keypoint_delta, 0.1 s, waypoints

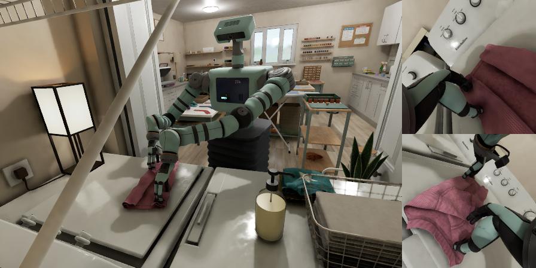R -239 442 808, 0 100 -1, -11 -1 -99, 53, tips 13 7 104, 18 72 105, 3 72 106. L -159 443 583, 0 100 -1, 22 1 98, 43, tips 12 -11 105, 18 -66 105, 4 -67 105. Base. Camera 470, -2 35 94, 100 6 0

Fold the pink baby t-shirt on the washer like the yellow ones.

R500503498500499508499500499t500500500i500501500m500500499 L501506499496500481504500516t501495500i500502500m500504500 B500500500
